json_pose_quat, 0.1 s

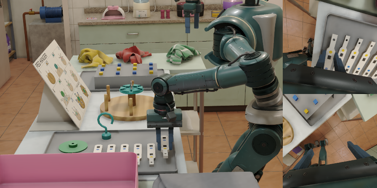R 364 -313 275, 0 0 -100, 0 -100 0, 110. L 179 475 45, -1 0 -100, 91 41 -1, 25. Base. Camera -362 1761 697, 41 -85 -32, -90 -43 -3
{"right": {"position": [0.364, -0.313, 0.275], "rotation": [0.000, -1.000, 0.000, 0.000], "gripper": 0.110}, "left": {"position": [0.179, 0.475, 0.045], "rotation": [0.005, -0.542, -0.841, 0.001], "gripper": 0.025}, "base": [0.000, 0.000, 0.000]}

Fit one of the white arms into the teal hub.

{"left": {"position": [0.192, 0.454, 0.083], "rotation": [0.005, -0.563, -0.826, 0.001], "gripper": 0.000}}
